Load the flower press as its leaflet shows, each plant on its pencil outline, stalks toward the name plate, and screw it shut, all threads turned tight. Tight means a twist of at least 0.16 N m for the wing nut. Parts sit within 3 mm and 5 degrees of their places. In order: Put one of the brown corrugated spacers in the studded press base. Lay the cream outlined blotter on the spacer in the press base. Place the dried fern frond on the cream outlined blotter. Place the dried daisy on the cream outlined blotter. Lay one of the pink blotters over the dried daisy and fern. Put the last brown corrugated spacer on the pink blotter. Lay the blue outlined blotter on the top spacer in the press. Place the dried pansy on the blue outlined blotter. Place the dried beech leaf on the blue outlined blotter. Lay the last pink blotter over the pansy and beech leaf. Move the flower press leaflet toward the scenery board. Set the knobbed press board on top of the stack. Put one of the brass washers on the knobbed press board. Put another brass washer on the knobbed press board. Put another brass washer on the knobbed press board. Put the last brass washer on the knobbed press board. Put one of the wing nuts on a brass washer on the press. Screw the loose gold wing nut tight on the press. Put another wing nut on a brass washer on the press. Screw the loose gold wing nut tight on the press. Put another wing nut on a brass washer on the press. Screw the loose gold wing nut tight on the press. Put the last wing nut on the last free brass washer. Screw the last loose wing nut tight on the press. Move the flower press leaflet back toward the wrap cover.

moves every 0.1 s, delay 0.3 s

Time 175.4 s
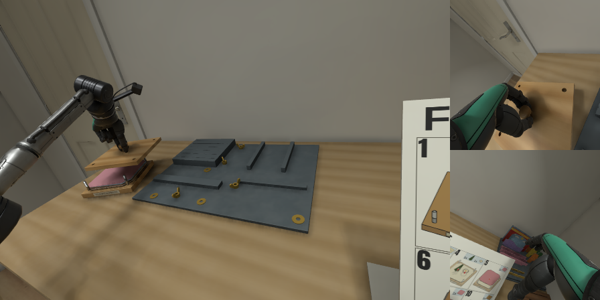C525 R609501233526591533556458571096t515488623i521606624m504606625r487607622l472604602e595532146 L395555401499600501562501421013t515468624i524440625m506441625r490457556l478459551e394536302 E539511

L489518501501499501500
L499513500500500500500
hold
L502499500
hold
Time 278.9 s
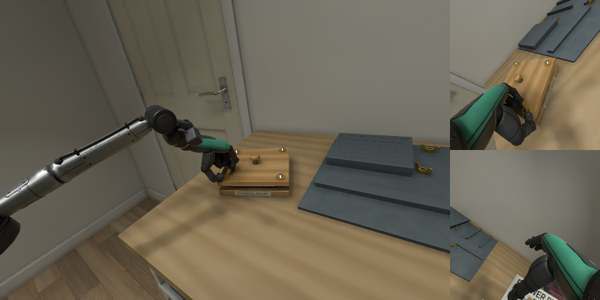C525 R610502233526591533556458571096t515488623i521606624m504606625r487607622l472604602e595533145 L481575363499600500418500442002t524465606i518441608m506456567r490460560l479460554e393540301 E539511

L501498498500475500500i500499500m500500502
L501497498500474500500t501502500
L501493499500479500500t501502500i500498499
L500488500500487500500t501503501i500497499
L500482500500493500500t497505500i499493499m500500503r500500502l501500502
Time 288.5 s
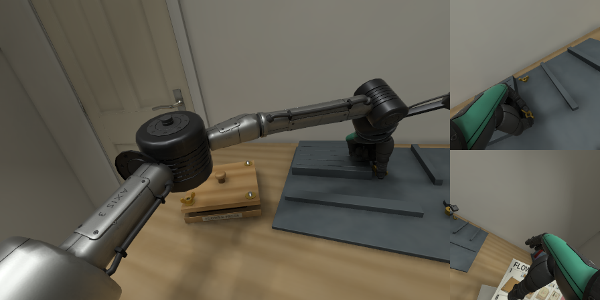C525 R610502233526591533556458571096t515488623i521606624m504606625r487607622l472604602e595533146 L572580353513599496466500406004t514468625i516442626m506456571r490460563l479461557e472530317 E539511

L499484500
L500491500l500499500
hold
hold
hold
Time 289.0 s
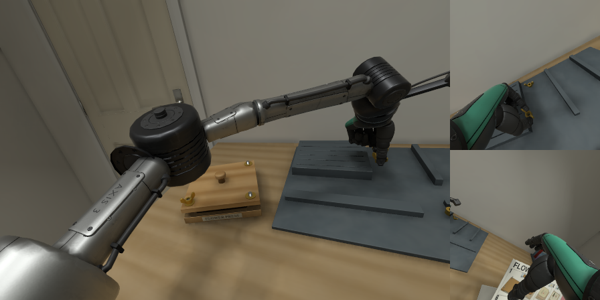C525 R610502233526591533556458571096t515488623i521606624m504606625r487607622l472604602e595533146 L571571353513599496466501406004t514468625i516442626m507456568r490459560l479460554e472527317 E539511

L487497502500496500500
L474493505500492500500e478491505
L459489509500488499500
L452487509500486499500
L447487510500485500500
L446487511500484500500t502492499i501507498e461494504
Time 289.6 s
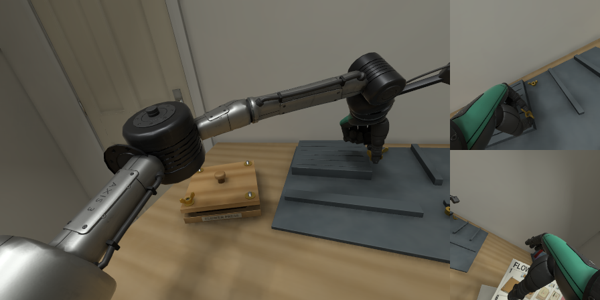C525 R610502233526591533556458571096t515488623i521606624m504606625r487607622l472604602e595533146 L565569354513599497472501404004t515468625i516442626m507456568r490459560l478460555e465524318 E539511

L445488512500484500500i501508498m500500499l501500499e461494502
L444490511500483500500t501491498i501509497r500499499e462495500
L444491511500483501500t501490497m500499498r500499498l500500498e463498498
L444490511500483501500e464500497
L444492512499483501500m500500498l500499499e465503496
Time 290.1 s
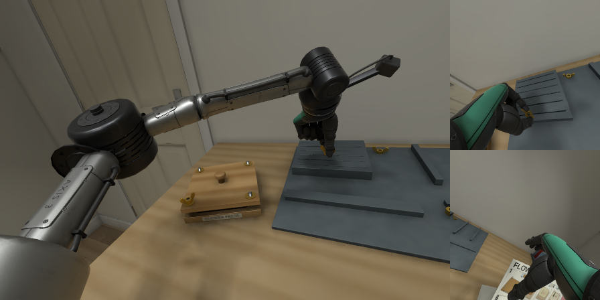C525 R610501233526591533556458571096t515488623i521606624m504606625r487607622l472604602e595533146 L539563360516599502499502400004t515468625i516442626m507456567r490459560l479460554e444522320 E539511

L444493512500483500500r500499499e464503494
L444495512500483500500e466504493
L444495511500483500500e467506492
L444496511499483500500e468508491
L444497512500483500500e470508490
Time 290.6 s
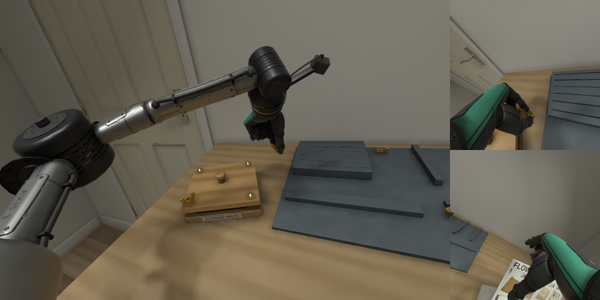C525 R610502233526591533556458571096t515488623i521606624m504606625r487607622l472604602e595533145 L511560366515599506528502404004t515468625i516442626m507456565r490458558l478459552e426523318 E539511

L444498512500483501500
L444498512500483501500
L445500511500484500500
L448501510500485500500
L454507509500486500500
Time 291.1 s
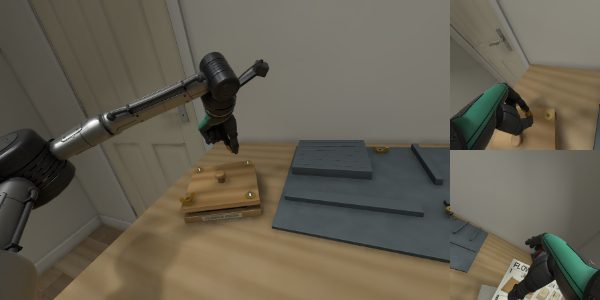C525 R610501233526591533556458571096t515488623i521606624m504606625r487607622l472604602e595533146 L483558371513599510554502416004t515468625i516442626m507456565r490457558l478459552e411528313 E539511

L462513508500488500500t500492498i501508498
L477519505500493500500i501507498
L491520502t500494498i501506498m500500501r500501501l500501501
L499513500t501494499m500500502r500501502
Ll501501502
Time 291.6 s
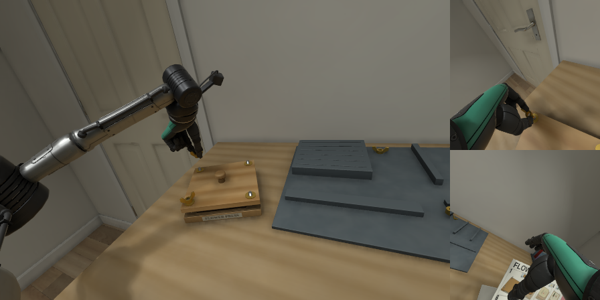C525 R610501233526591533556458571096t515488623i521606624m504606625r487607622l472604602e595533146 L460561376511598513572501431004t515468625i516442626m507456565r490457558l478459552e402534309 E539511

Lm500500502
hold
L500500500
hold
hold
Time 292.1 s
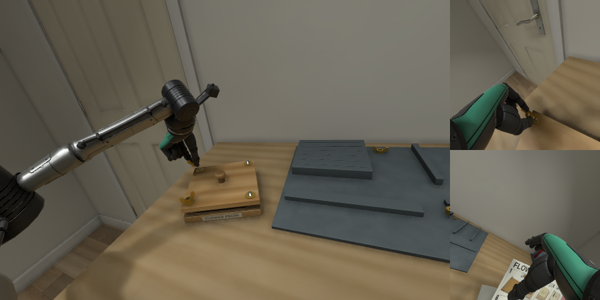C525 R610501233526591533556458571096t515488623i521606624m504606625r487607622l472604602e595533146 L459566376511599513573501431005t515468625i516442626m507456568r490458560l479460554e401535308 E539511

hold
L500500500
hold
hold
hold
L504502500499499499500
L509505500498499499500
L508504500498499499500
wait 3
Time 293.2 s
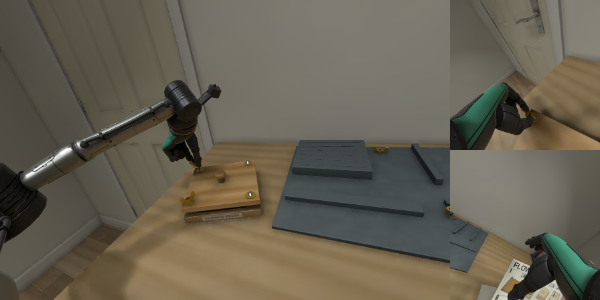C525 R610501233526591533556458571096t515488623i521606624m504606625r487607622l472604602e595533146 L462567377512599512573500432005t515468625i516442626m507456568r490458560l479460554e403534310 E539511

hold
L500501499
L500502499499501499500
L500503500
L500502500
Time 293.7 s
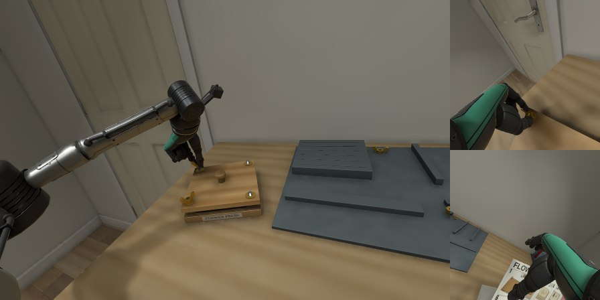C525 R610501233526591533556458571096t515488623i521606624m504606625r487607622l472604602e595533146 L462568376512599511573499432005t515468625i516442626m507456568r490458560l479460554e403534310 E539511

L500502500
L500502500
L499502500
L499503500
hold
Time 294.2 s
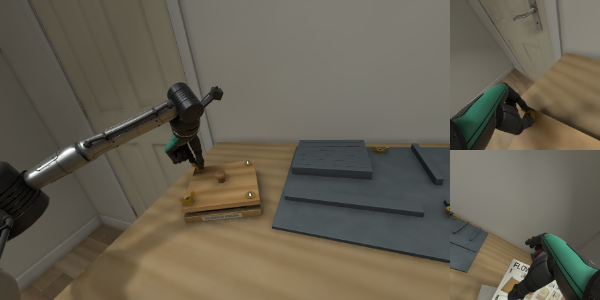C525 R610501233526591533556458571096t515488623i521606624m504606625r487607622l472604602e595533146 L462569376513599510573498432005t515468625i516442626m507456568r490458560l479460554e403535309 E539511

L500502500
hold
Lt500492498i501507498
Li501508498m500500499
L500502500500507501500t500490497m500500498r500500499l500500499
L499502501500520501500r500500498l500499498
L499502501500534500500i502509497m500500498
L499501502500544500500t501491498r499499498
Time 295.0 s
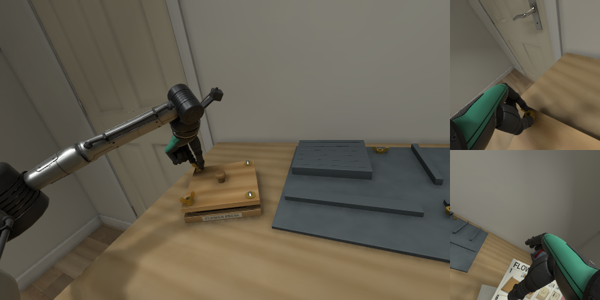C525 R610501233526591533556458571096t515488623i521606624m504606625r487607622l472604602e595533146 L462569377513599511573498431004t515468625i516442626m507456567r490458560l479460554e402535309 E539511

L500501502500550500500
L500501502501553500500
L500500502501543499500
L500500501501523499500t498492497
hold
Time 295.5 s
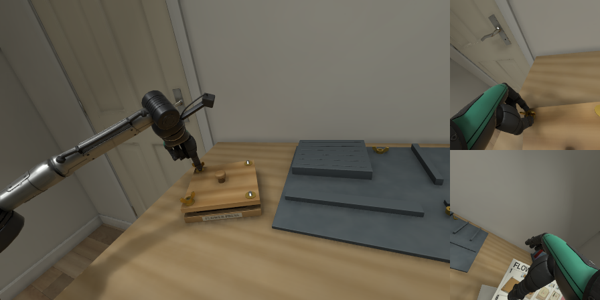C525 R610501233526591533556458571096t515488623i521606624m504606625r487607622l472604602e595533146 L462570377516599500515497401003t517467625i516442626m507456565r490458557l479459552e392541300 E539511

Lt497493498i501508498
Lt496495499i500506499m500500501r500500501
Lt497496499i500504499l500500501
L500499500500501500500t500499499i501502499
L500498500500501502500t501500500i501500500m500500499r500500499l500500499
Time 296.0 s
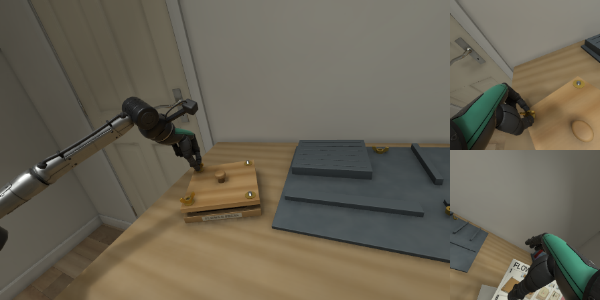C525 R610501233526591533556458571096t515488623i521606624m504606625r487607622l472604602e595533146 L462570377516599496486498401004t517467625i516442626m507456565r490458558l478459552e390542298 E539511

L502495500501500509500t501501500i500499500m500500499r500500499l500500499
L504491499503500516500t501502500i500498500
L504485499502500514500t500502499i499498499
L501481499500504507500t500503500i500495500m500500501r500500501l501500501
L500484500497522502500t499501500i499496500m500502503r500502503l501501504
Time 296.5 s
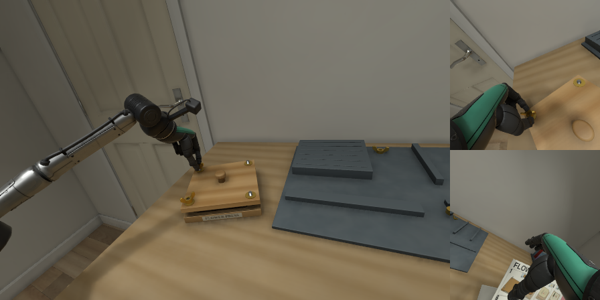C525 R610501233526591533556458571096t515488623i521606624m504606625r487607622l472604602e595533146 L462568377506600497486498401006t517469625i516441626m507456565r490458558l478459552e393540301 E539511

L500492501494543503500m500502504r500503504l500501503
L501498502492556504500t498499500m500502504r500503504l500502505
L503500501493559506500m499500502r500501503
L504502500494559507500m499500502l501501503
L504504499496555507500m500500502r500500502e526489520
